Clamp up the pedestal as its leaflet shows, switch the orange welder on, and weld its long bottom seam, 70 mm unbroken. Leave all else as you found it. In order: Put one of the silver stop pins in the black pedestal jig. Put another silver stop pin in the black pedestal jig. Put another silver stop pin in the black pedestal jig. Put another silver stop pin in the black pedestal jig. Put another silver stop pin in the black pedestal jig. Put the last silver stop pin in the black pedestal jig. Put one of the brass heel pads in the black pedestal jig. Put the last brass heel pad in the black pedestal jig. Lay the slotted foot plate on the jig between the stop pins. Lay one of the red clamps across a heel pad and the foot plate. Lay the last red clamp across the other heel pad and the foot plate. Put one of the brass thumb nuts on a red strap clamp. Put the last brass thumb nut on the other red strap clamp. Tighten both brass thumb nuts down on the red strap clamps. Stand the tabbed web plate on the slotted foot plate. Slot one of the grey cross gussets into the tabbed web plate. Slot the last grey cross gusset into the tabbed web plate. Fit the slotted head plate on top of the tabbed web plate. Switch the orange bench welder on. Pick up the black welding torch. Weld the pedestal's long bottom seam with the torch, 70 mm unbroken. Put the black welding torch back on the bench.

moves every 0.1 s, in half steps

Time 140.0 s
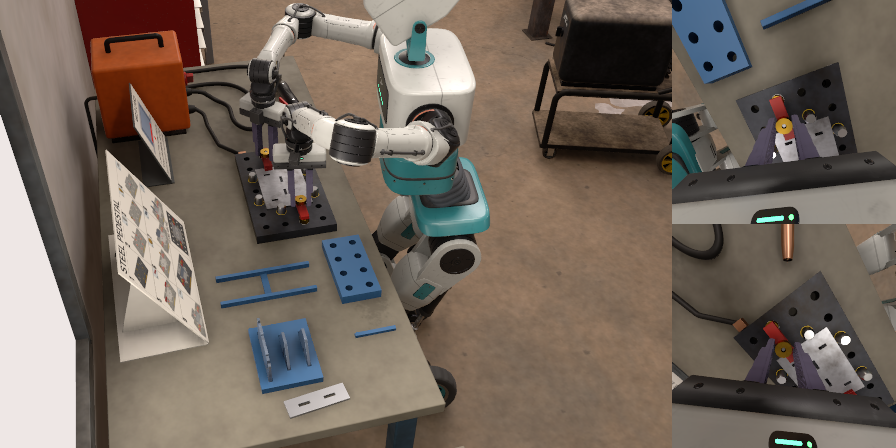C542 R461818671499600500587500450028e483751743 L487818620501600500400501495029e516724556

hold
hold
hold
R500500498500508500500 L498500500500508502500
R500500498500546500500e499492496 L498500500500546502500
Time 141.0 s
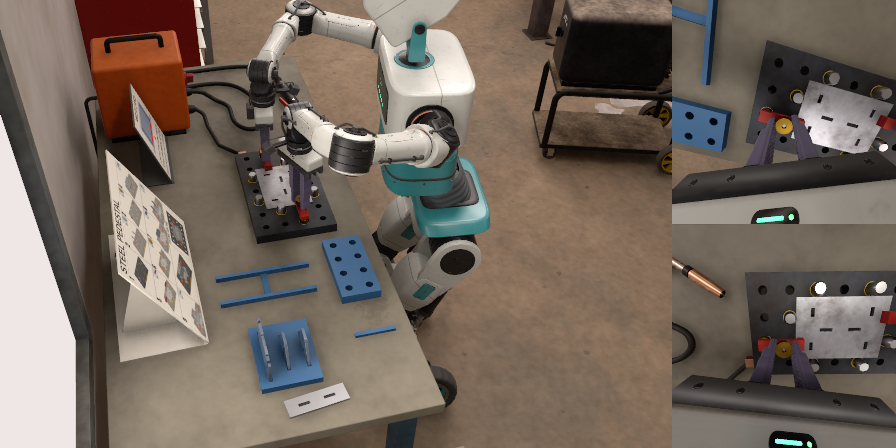C542 R461818671500600500499500400027e483749743 L487818620500600500446500584029e516728554

R500500500500608500500 L500500500500606500500
R500500500500608500500 L500500500500606500500
R500500500500608500500 L502500500500608500500e499512494
R500500500500608500500 L502500500500608500500
R500498500500608500500 L502500498500606500500
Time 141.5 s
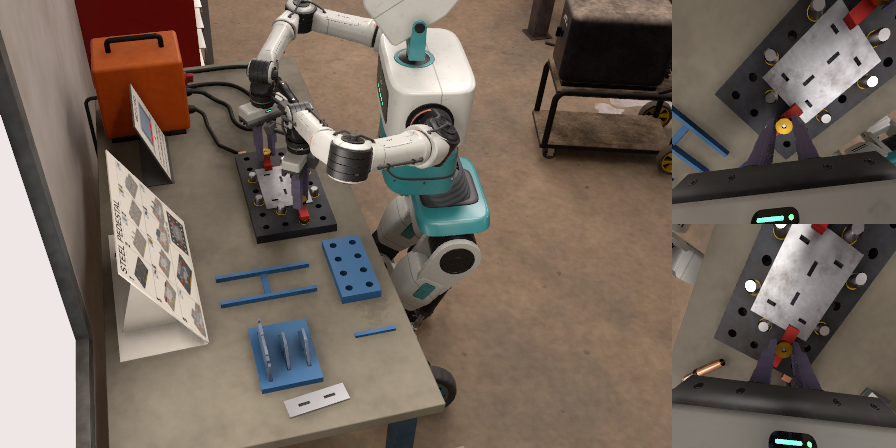C542 R461818671500600500414500449027e483747743 L487818620499600500543500590029e515732553

R500498500500608500500 L502500498500606500500e499512496
R500498500500608500500 L500500498500608500500
R500498500500608500500 L500500498500608500500
R500498500500608500500 L500500498498606500500e499508496
R500498500500608500500 L500500498498606500500
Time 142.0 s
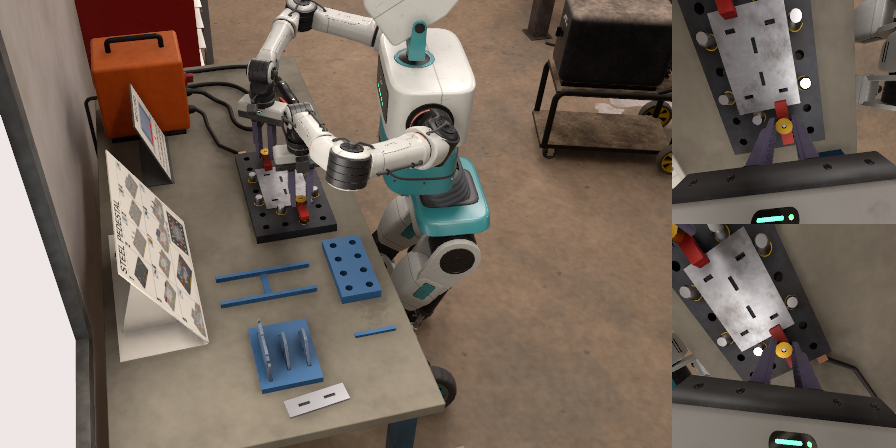C542 R461818671500600500412500547027e484745743 L487818620500600500599500510029e515736552

R500498500500608500500 L500498498498608500500
R502498500500608500500e502484498 L499498496500608500500e500506500
R502498500500608500500 L499498496500606500500
R502498500500608500500 L498498498500606502500
R502498500500608500500 L498498498500608502500e500508498
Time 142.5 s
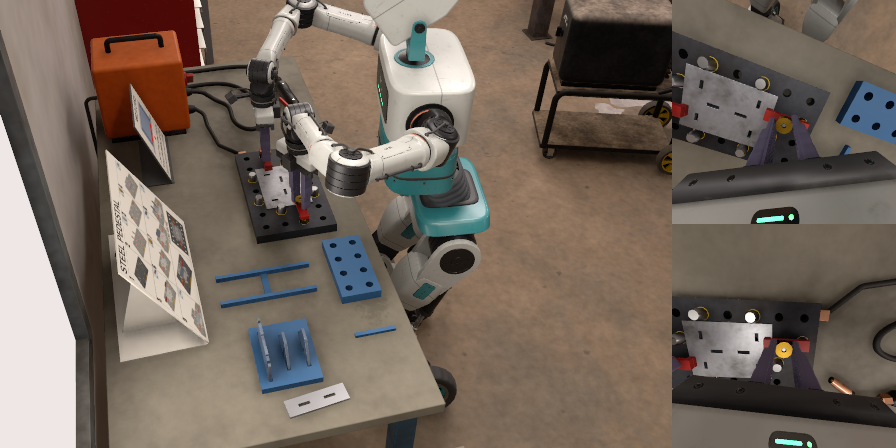C542 R461818671500600500495500600027e484742742 L487818620500600501561500421028e514739551

R502498500500608500500 L498498498500608502500
R502498500500608500500 L500498500500606500500
R502498500500608500500 L500498500500606500500e498506500
R502498500500608500500e503480493 L500498500500608500500
R502498500500608500500 L500498498500608500500
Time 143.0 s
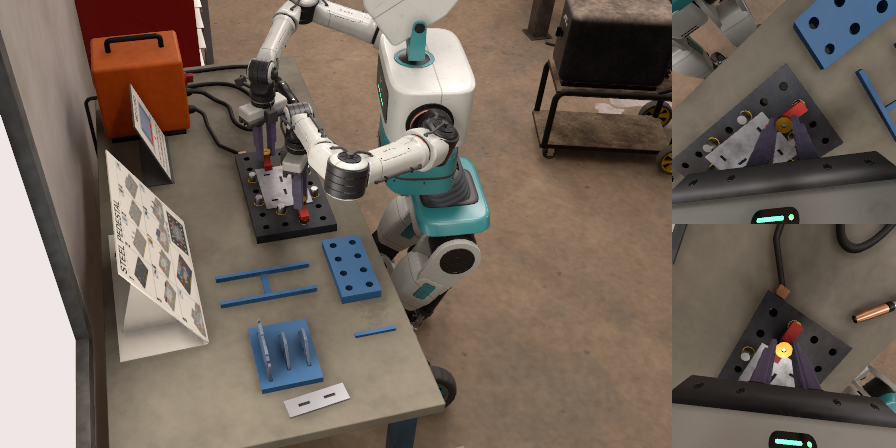C542 R461818671500600500583500555027e485738742 L487818620501600500464500407027e514741551

R502498500500608500500 L500498498500606500500
R502498500500600500500 L500498498500600500500e500508498
R500498500500562500500 L500498498500562500500
L500498498500522500500
hold
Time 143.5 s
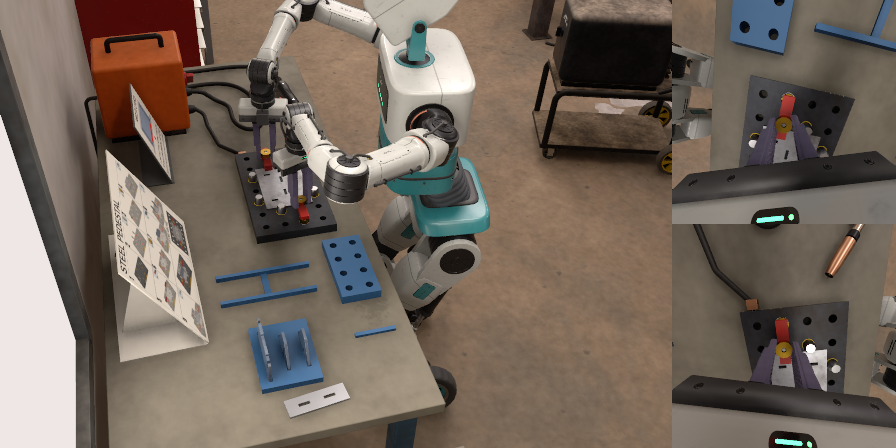C542 R461818671500600500600500501027e486736741 L487818620501600500418501443027e513743550

R500498498500500500500
R500498498500500500514 L500498498500498500515
R500498498500500500511 L500498498500498500511
hold
hold
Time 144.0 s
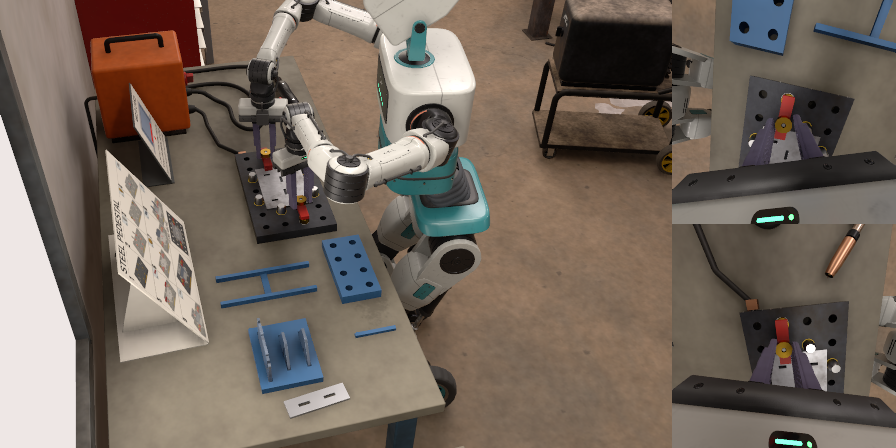C542 R461818671500600500600500500033e485736741 L487818620500600500418500442038e513743550

hold
hold
R500500502500492500500 L500500500500492500500
R500500502500454500500 L500500500500454500500
R500500500500414500500 L500500500500414500500e502488502
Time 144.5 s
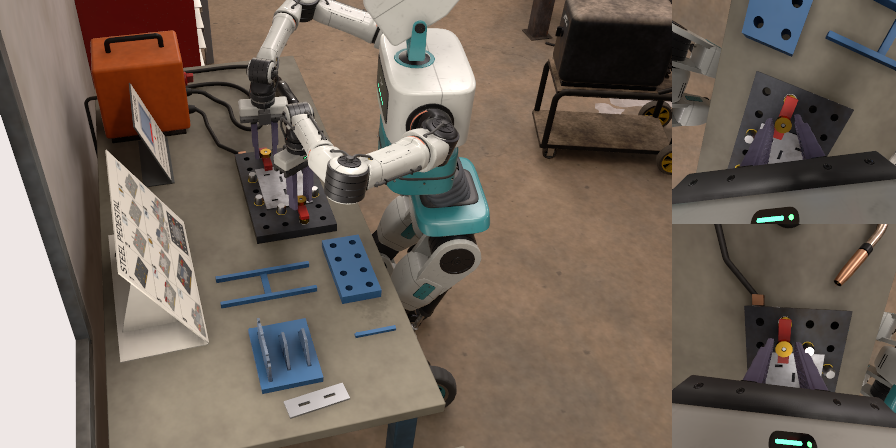C542 R461818671500600500597500525038e485736741 L487818620501600500435501424038e514743550

R500500500500396500500 L500500500500396500500
R500500502500394500500 L500500502500394500500
R500500500500392500500 L502500500500394500500
R500500500500392500500e498508500 L500500500500392500500e502488502
R500500500500392500500 L500500500500392500500
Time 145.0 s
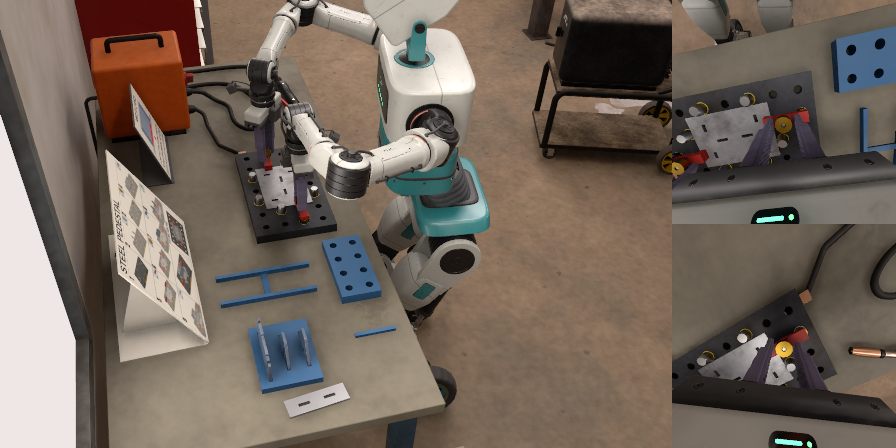C542 R461818671500600500530500595038e485740742 L487818620500600501530501405038e514740550

R500500500500392500500 L500500500500392500500
R500500500500392500500 L500500500500392500500e501488504
R500500500500392500500 L500500500500394500500
R500502500500392500500 L500500500500394500500
R500500500500392500500 L500500500500392498500e501486506
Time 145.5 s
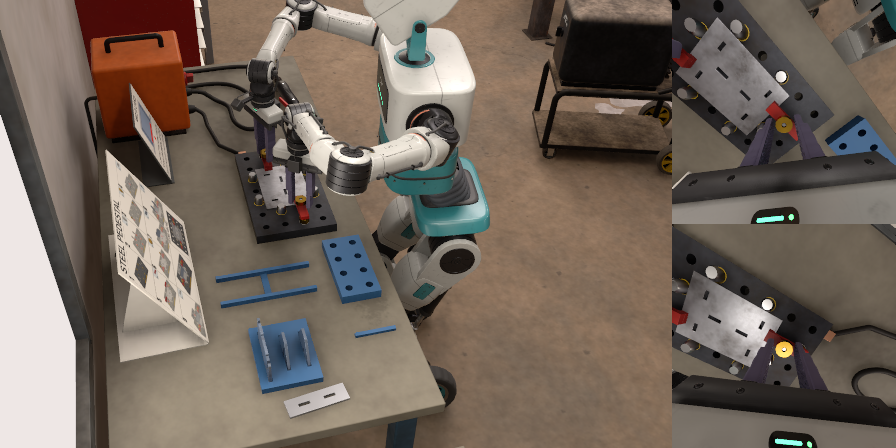C542 R461818671500600500433500575038e484744742 L487818620499600501597501476038e515738551

R500500500500392500500 L500500500500392498500
R500500500498392500500e501502504 L500500500500394500500
R500500500498392500500 L500500500500394500500
R500500500500392500500 L500500500500392500500e499486508
R500500500500394500500 L500500500500392500500
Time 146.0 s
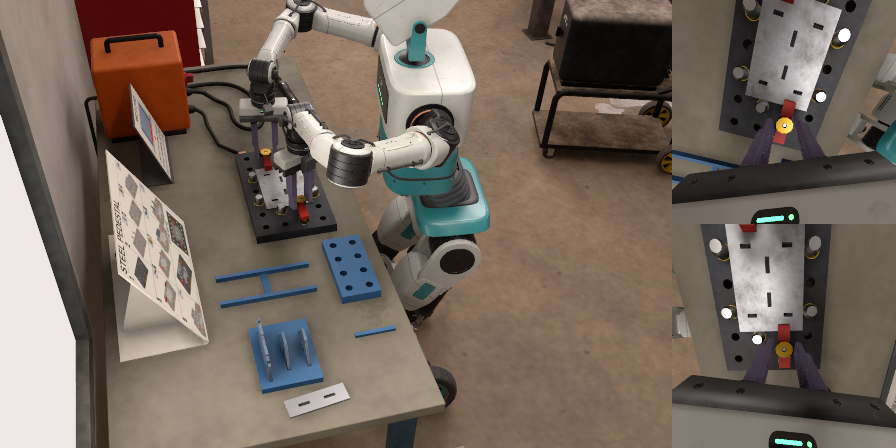C542 R461818671500600500402500481038e484746743 L487818620499600500571500571038e515734552

R500500500500394500500 L500500500500392500500
R500500500500392500500 L500500500500394500500e501486506
R500500500500392500500 L500500500500394500500
R500500500500392500500 L500498500500392500500e503482506
R500500500500392500500 L500500500500392500500
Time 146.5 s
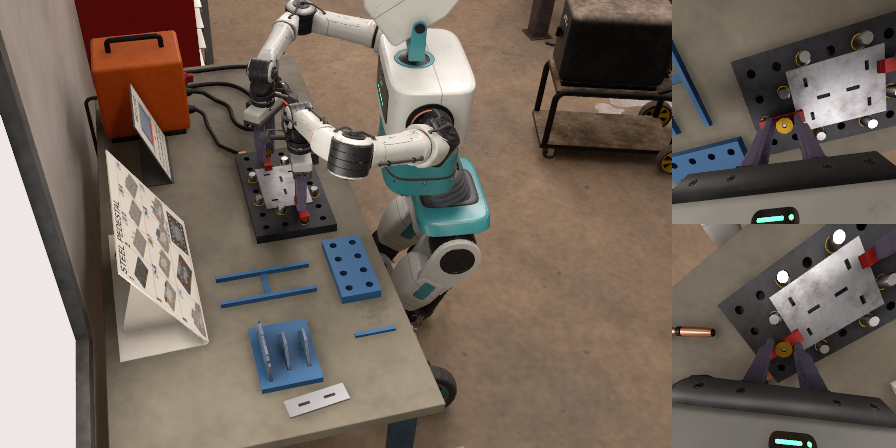C542 R461818671500600500465500406038e483748743 L487818620499600499477501597038e515730554

R500500500500392500500 L500500500502394500500
R500500500500392500500 L502500500502394500500e505484505
R500500500500392500500 L500500500500392500500
R500500500500392502500 L500500500500392500500
R500500500500392502500 L500500500500392500500e503482508
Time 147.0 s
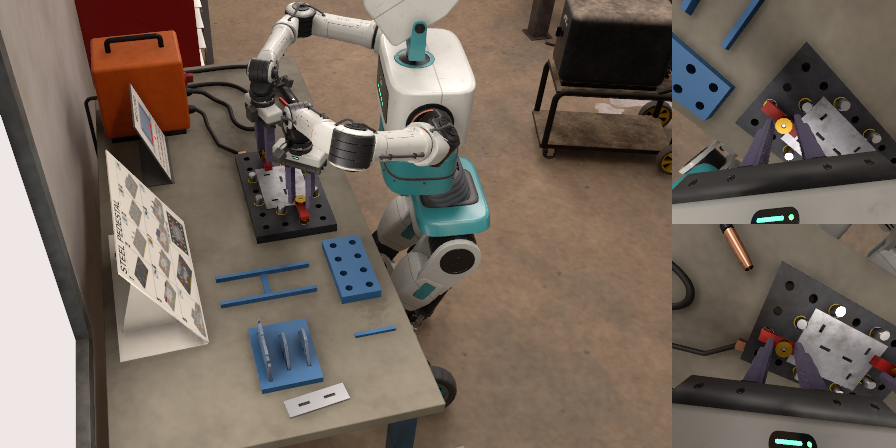C542 R461818671500600500562500422038e483751743 L487818620500600500405500531038e516726555

R500500500502400500500 L500500500500400500500
R500500500500438500500 L500498500500438500500
R500500500500478500500 L500500500
R500500500
hold
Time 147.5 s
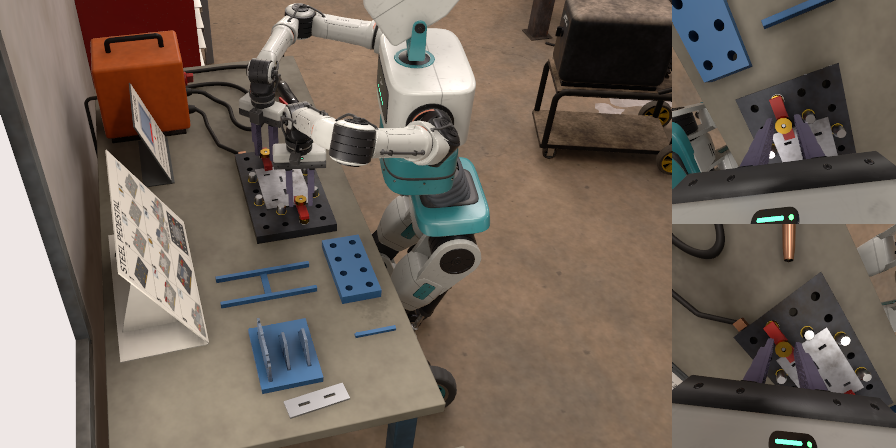C542 R461818671500600500587500451038e483751743 L487818620500600500400500493038e516724556

R500500500500502500478 L500500500500500500478
hold
hold
hold
hold
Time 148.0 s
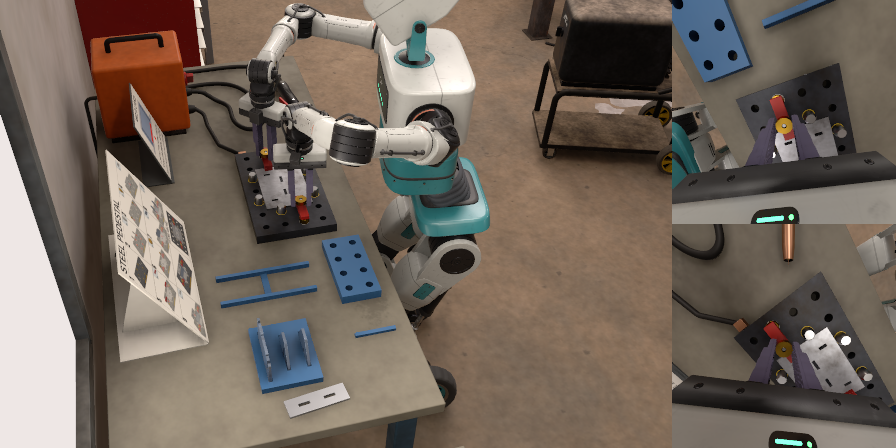C542 R461818671500600500587500450029e483751743 L487818620500600500400500493029e516724556

hold
R500500500500506500500 L500500500500508500500
R500500500500544500500e500492498 L500500500500546500500
R500500500500586500500 L500500500500586500500
R500500500500606500500 L500500500500604500500
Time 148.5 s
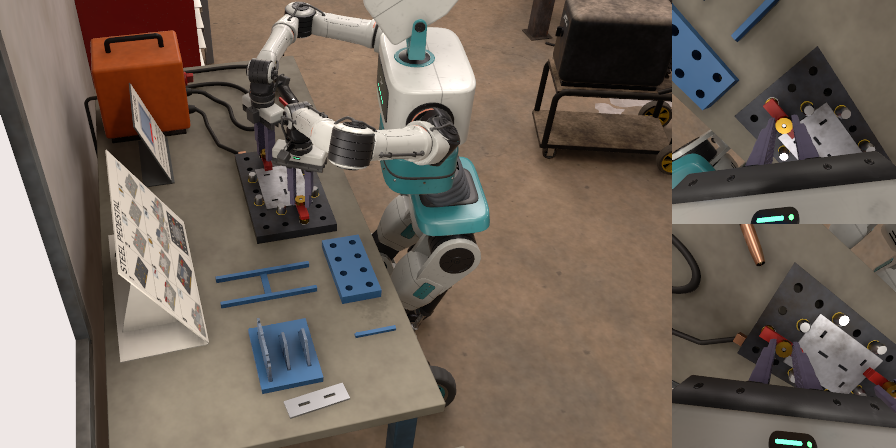C542 R461818671500600500558500418029e483750743 L487818620500600500407500537029e516725555

R500500500500608500500 L500500500500608500500e501516492
R500500500500608500500e502488502 L500500500500608500500
R500500500500608500500 L500500500500606500500
R500500500500608500500 L500500500500606500500
R500500500500608500500 L500500500500608500500e499512494
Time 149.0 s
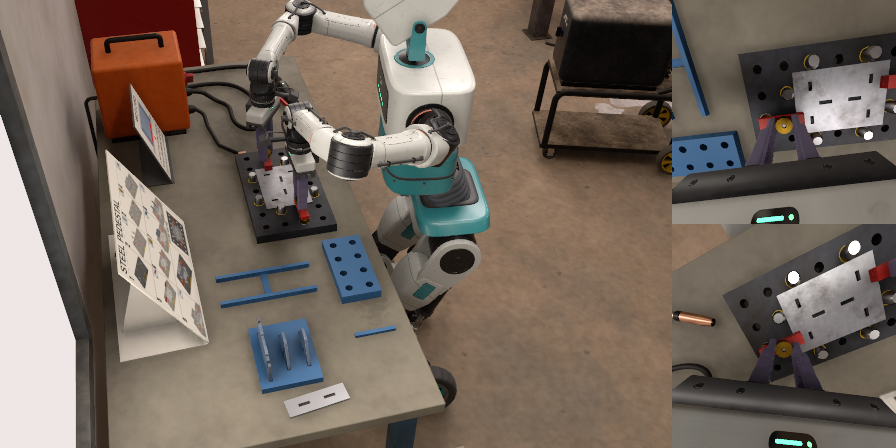C542 R461818671500600500460500409029e483748743 L487818620500600500483500598029e515730554

R500500500500608500500 L500500500500608500500
R500498500500608500500 L500500500500608500500
R500498500500608500500 L500500498500608500500e499510496
R500498500500608500500 L500500498500608500500
R500498500500608500500 L500500498500606500500
